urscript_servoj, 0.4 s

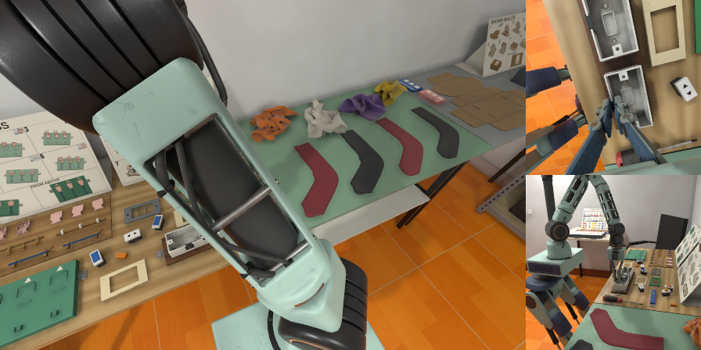R joints -50 29 -44 137 45 29 55, 345 56 56, -1 0 -100, 100 4 -1, 7. Torso joints 335. Base. Camera -8 106 688, 60 -25 -76, -38 -93 0
servoj([-0.8683, 0.5105, -0.7725, 2.3969, 0.7940, 0.5070, 0.9641])
rq_move(242)
set_torso([0.335])
set_base([0.000, 0.000, 0.0000])

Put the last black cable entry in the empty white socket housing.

servoj([-0.8647, 0.5120, -0.7683, 2.3974, 0.7977, 0.5043, 0.9607])
rq_move(223)
